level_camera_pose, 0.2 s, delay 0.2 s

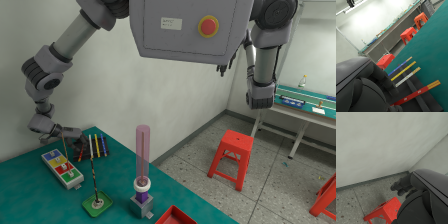R 316 228 1014, 0 100 0, 13 0 99, 96, tips 15 -12 123, 26 105 124, 5 106 125, -16 106 122, -40 102 103. L -400 612 750, 25 96 11, -89 27 -36, 14, tips 15 -32 124, 22 -61 125, 5 -62 125, -11 -40 66, -27 -38 59. Base. Camera 643, 3 44 90, 100 -8 0
R579557504500600500513500599096t500500500i500500500m500500500r500500500l500500500 L400653437525596511411527464014t500500500i500500500m500500500r500500500l500500500 B500500500

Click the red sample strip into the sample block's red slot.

L402649438506600502408506462014t500499500m500501500r500500499l500500499
